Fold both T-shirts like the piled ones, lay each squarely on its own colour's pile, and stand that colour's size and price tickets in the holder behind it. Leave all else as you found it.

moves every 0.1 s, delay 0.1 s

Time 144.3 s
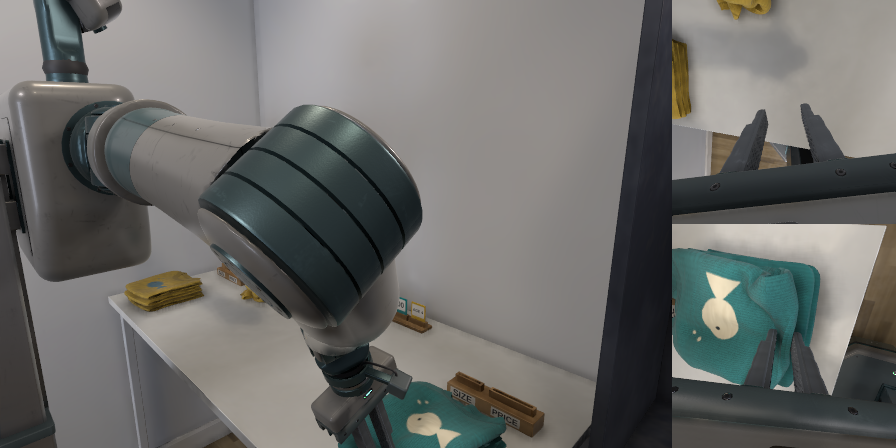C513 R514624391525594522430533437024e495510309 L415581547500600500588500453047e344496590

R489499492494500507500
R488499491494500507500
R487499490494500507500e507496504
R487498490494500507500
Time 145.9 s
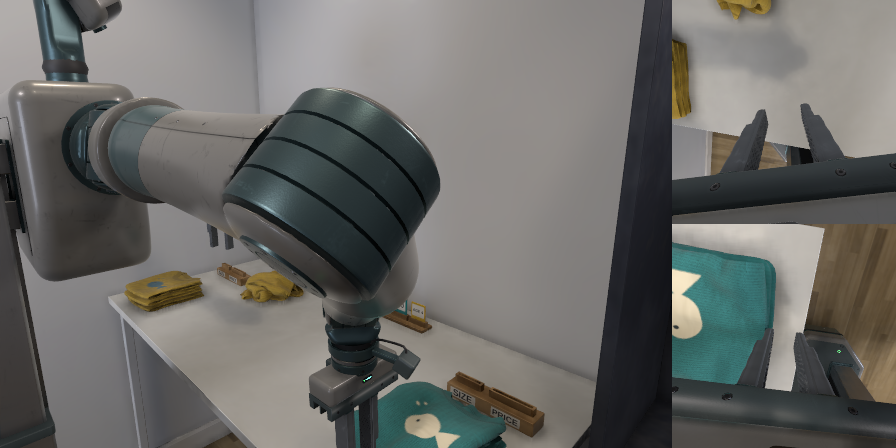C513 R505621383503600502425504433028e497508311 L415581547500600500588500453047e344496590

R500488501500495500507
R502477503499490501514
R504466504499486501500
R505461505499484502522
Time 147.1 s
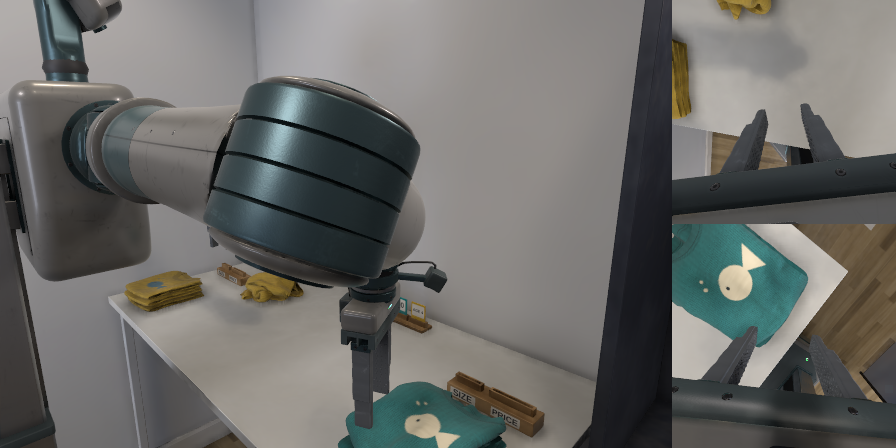C513 R511598389500600500468500405072e495505309 L415581547500600500588500453047e344496590

R512481511500476500500
R512481511500476500508
R512480511500476500500
R512481510500475500506
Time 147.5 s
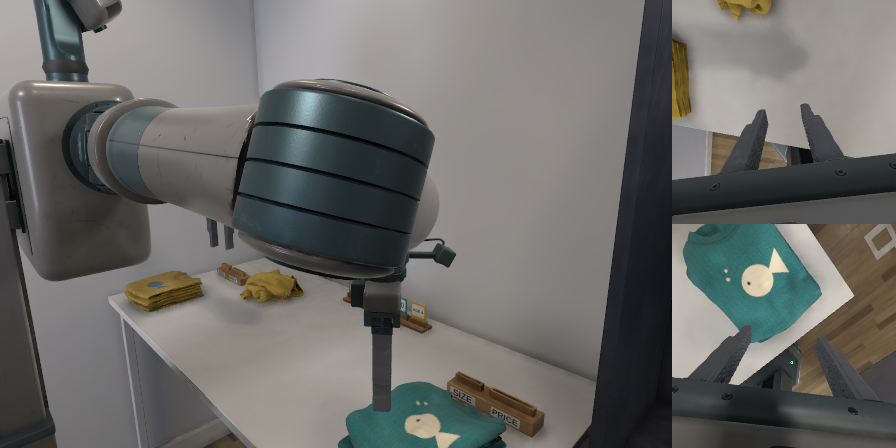C513 R515592392500600500494500400088e498505311 L415581547500600500588500453047e344496590

R510484509500475501500
R508488508499476502506
R506491507499477503500
R505494505498477504506
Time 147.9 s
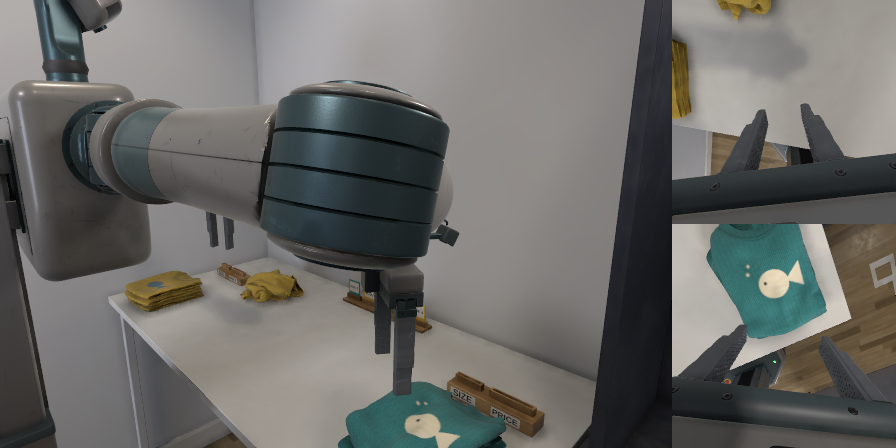C513 R518588395498600499520500402100e502505314 L415581547500600500588500453047e344496590

R504495504498478504500
R503496504498478504505
R503496504498479504500
R503496504498480504505
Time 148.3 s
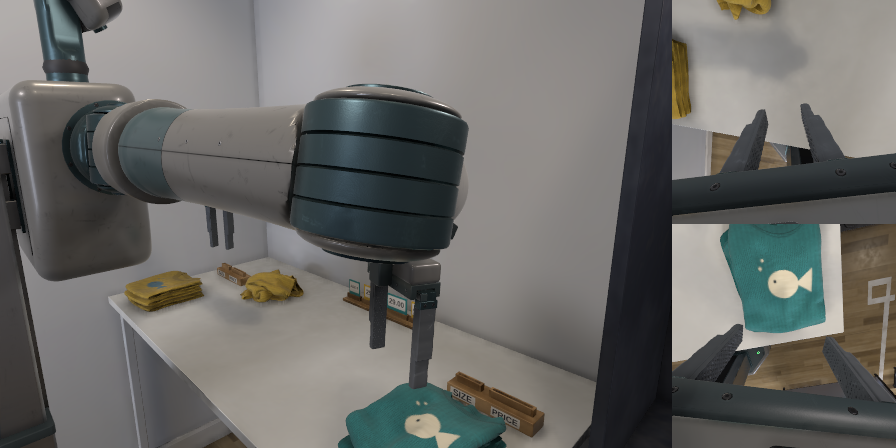C513 R520587397494600496543499410111e505505317 L415581547500600500588500453047e344496590

R503496503498482504500
R503496503499483504504
R502497503499484504500
R502497502499485503500
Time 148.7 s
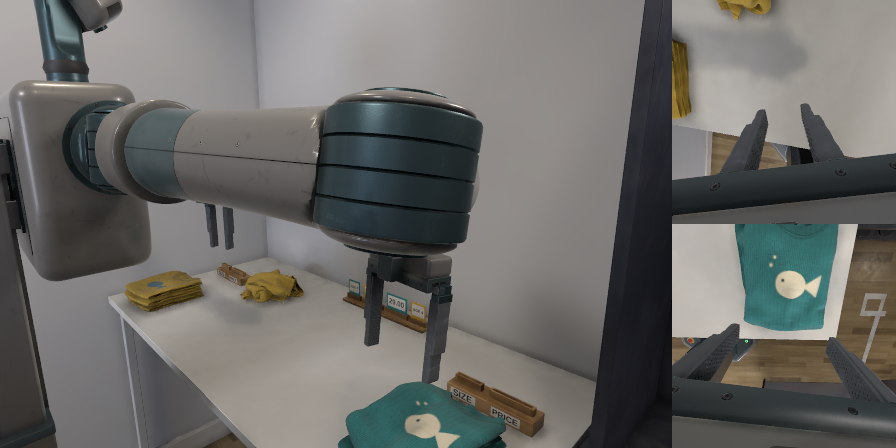C513 R521586398491599493560500420120e508505321 L415581547500600500588500453047e344496590

R501498501499489502500
hold
hold
R499499500
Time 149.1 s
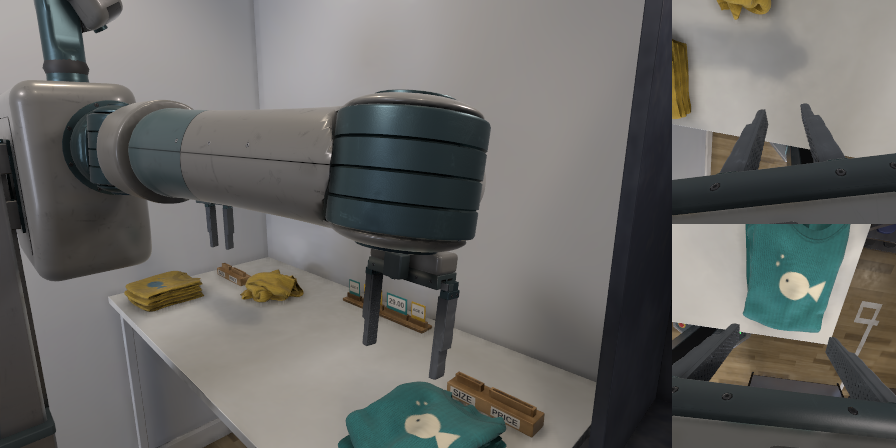C513 R522585398490599491567500426120e510506322 L415581547500600500588500453047e344496590

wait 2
R501501502
R502505503500500499496
R505510506501500498500
R508515509502501498495
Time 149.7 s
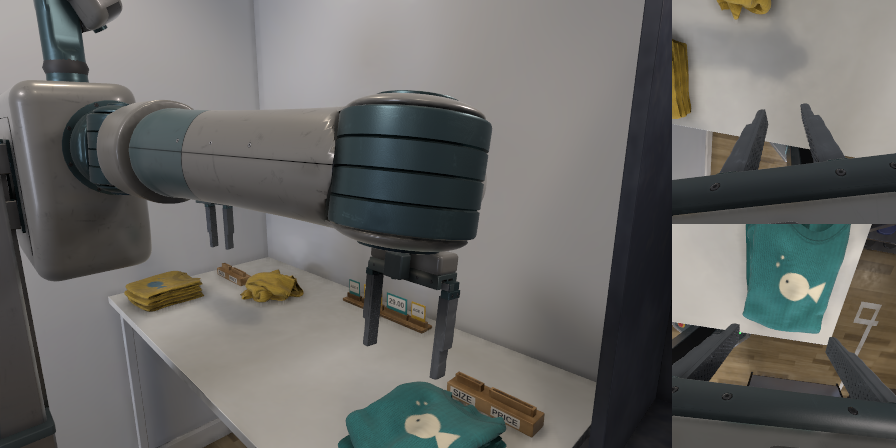C513 R522586399490599491567500426116e511506323 L415581547500600500588500453047e344496590

R512520513502501497500
R515525515503501497495
R517529518503500496500
R519532519504500495496e516505519
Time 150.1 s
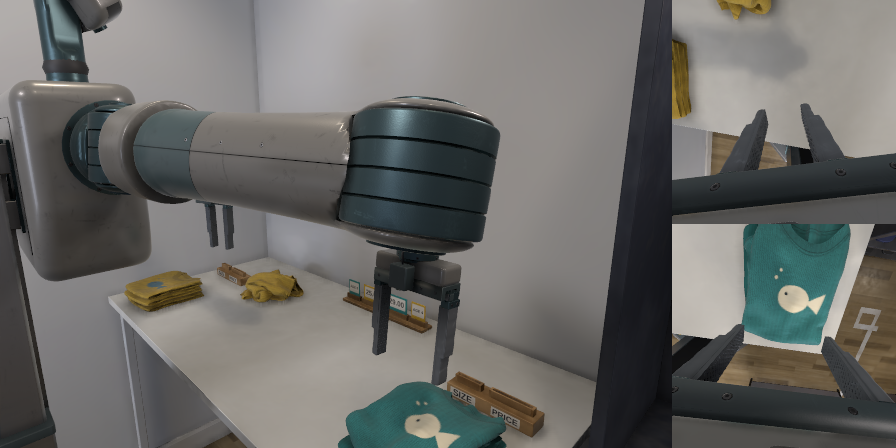C513 R526593403492599493567500425107e514507327 L415581547500600500588500453047e344496590

R520534521504500495500
R521535522504500495496
R520536521504500495500
R519536519503500496500
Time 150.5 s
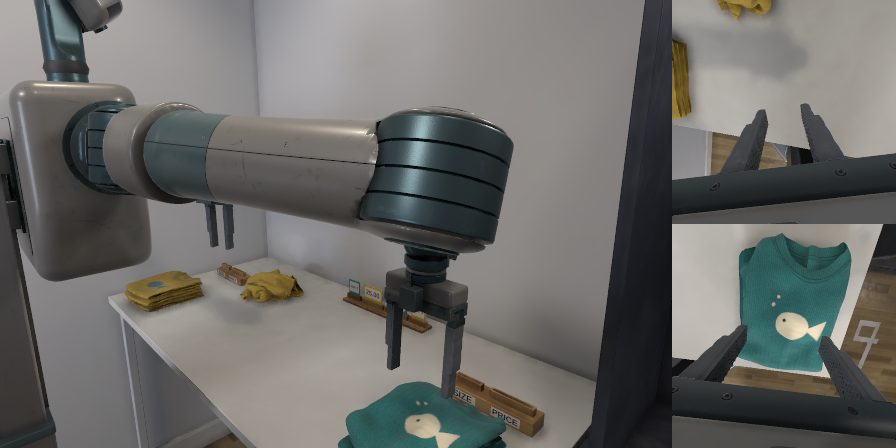C513 R533604410497600497567500425099e518510334 L415581547500600500588500453047e344496590

R515536515502500497500
R512535511
R507532507
R503528504
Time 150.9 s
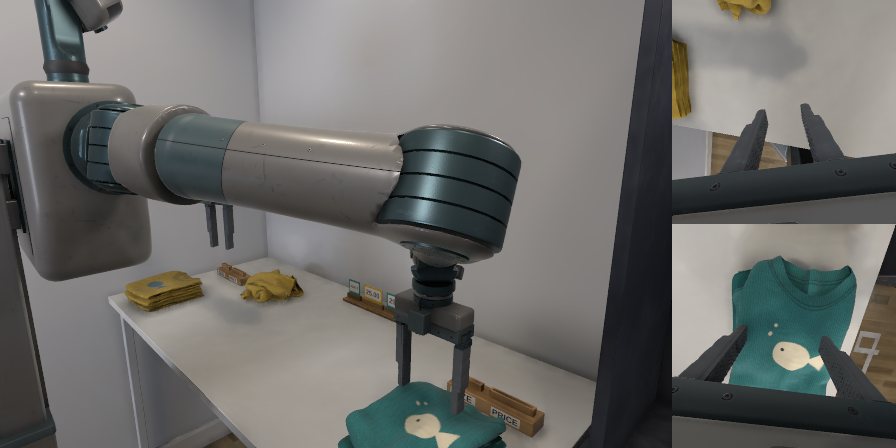C513 R537616415499600499567500426099e522513340 L415581547500600500588500453047e344496590

R500522502
R500516500
hold
R499504499
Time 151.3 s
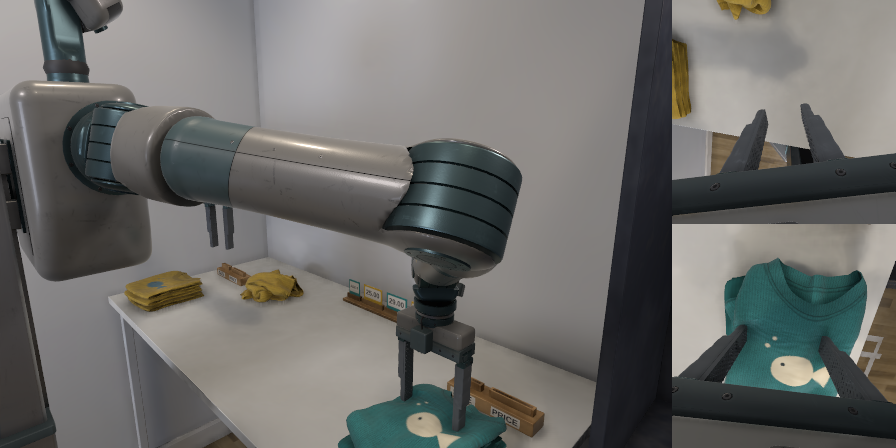C513 R538623415500600500567500425099e523516342 L414581547500600500588500453047e344496590

hold
hold
R496501497
R493501494
R491498493501500499500
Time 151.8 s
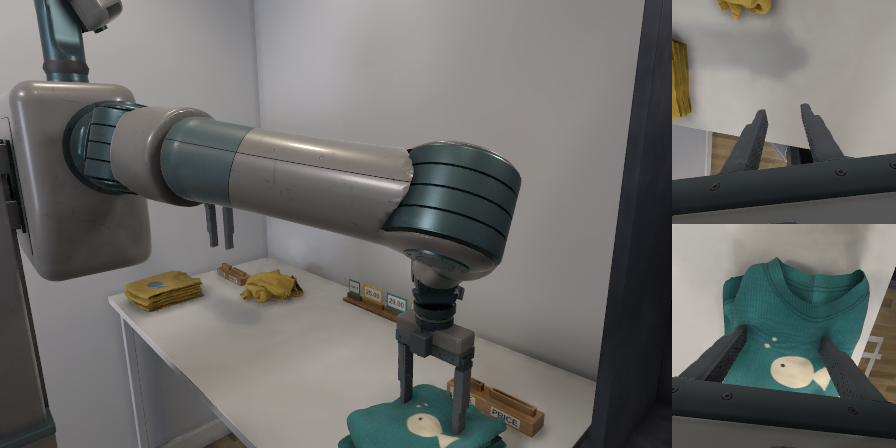C513 R538623415500600500567500425099e523516341 L414581547500600500588500453047e344496590

R492493493
R493489494
R494486495500500500500
R494485496 L499499500
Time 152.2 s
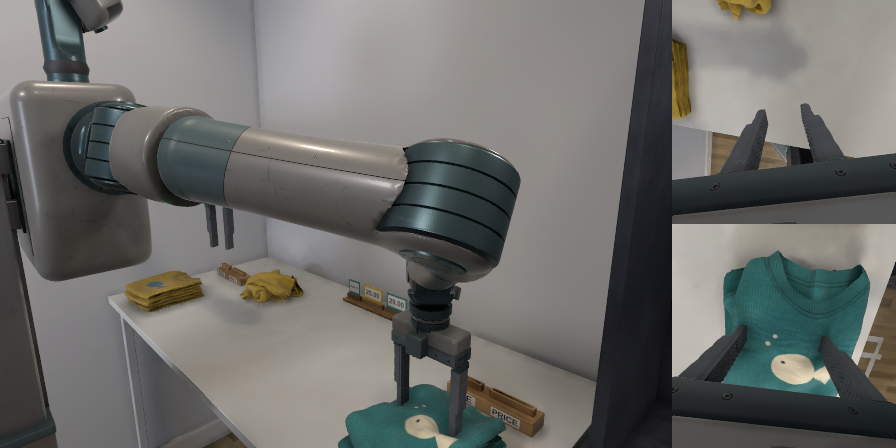C513 R536621413501600501567500426099e521515338 L414581547500600500588500453047e344496590

R494486496
R492490494
R489494492
R487498490
